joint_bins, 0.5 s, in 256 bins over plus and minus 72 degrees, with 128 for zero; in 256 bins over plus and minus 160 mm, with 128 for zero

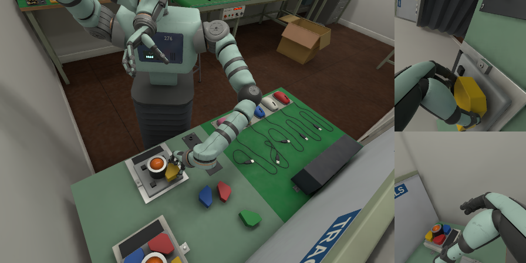R joints 140 45 -90 131 109 -111 -134, 380 3 460, 68 51 -53, 60 -80 0, 81, tips 13 -10 103, 18 89 104, 3 90 105. L joints 66 38 -72 70 143 -80 -102, 480 67 67, 26 -34 -91, 84 54 4, 38, tips 11 -5 105, 13 -74 106, 6 -38 52. Torso joints 358. Base. Camera 824 80 742, -62 11 -78, 5 99 9

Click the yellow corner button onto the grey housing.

128 128 128 128 128 128 128 255 128 128 128 128 128 128 128 128 128 125 126 128 125 125 130 126 71 129 118 125 129 137 125 128 128 128 128 128 128 128
